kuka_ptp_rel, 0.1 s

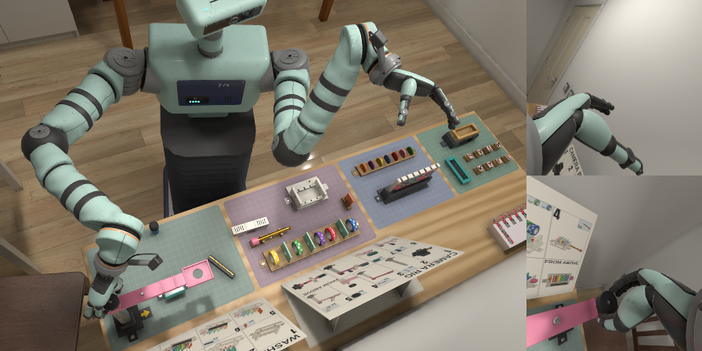R joints 97 55 -72 76 96 -108 113, 654 -258 258, -1 0 -100, 79 -61 -1, 41, tips 13 16 104, 20 66 105, 4 72 105. L joints 105 8 33 110 -6 -122 99, 489 348 661, 99 -6 -12, -7 -100 -3, 81, tips 13 10 103, 18 -89 104, 3 -89 105. Torso joints 224. Base. Camera 855 -73 1172, -46 19 -87, 13 98 14

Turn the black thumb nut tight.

R: PTP_REL {A1 -2.16, A2 1.95, A3 2.56, A4 1.07, A5 -0.36, A6 6.42, A7 -12.89}
R: GRIP(41.9)
R: SET_index({index_x 1.0, index_y -1.7, index_z -0.1})
R: SET_middle({middle_x 0.3, middle_y -1.6, middle_z 0.0})
L: PTP_REL {A1 -0.09, A2 -0.05, A3 -0.02, A4 0.05, A5 -0.01, A6 0.02, A7 0.01}
